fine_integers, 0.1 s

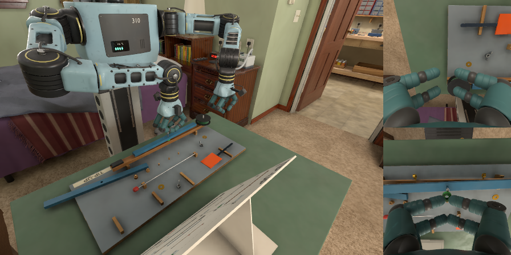R 407 -25 875, 0 1 -100, 1 100 1, 5, tips 19 -11 108, 19 10 109, -19 7 108, -19 -7 108. L 458 207 897, 0 0 -100, 0 -100 0, 21, tips 19 18 109, 19 -18 109, -19 -19 109, -19 18 109. Base. Camera 883 -379 1274, -60 58 -54, 68 73 3
40744,-2486,87456,-91,-31379,-107,481,1856,-1067,10839,1857,1034,10885,-1857,651,10799,-1857,-660,10779,45768,20683,89733,31393,39,2,2072,1850,1842,10889,1857,-1850,10911,-1857,-1852,10916,-1857,1847,10923,0,0,0

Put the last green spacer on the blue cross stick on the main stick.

40441,-2277,86607,-122,-31402,-280,0,1856,-845,10712,1857,656,10657,-1857,518,10663,-1857,-527,10643,45767,20681,89735,31389,39,5,2073,1849,1810,10949,1857,-1877,10926,-1857,-1808,10919,-1857,1875,10937,7,3,0
